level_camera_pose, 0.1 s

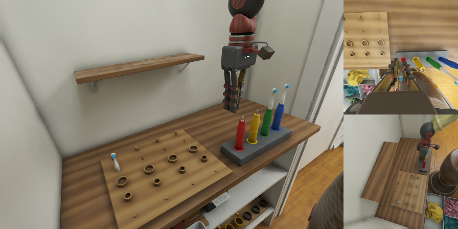R 181 238 486, -1 100 -1, 87 2 50, 12. Base. Camera 432, -3 47 88, 100 7 0
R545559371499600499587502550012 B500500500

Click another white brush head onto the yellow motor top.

R558555373500600499586500550000
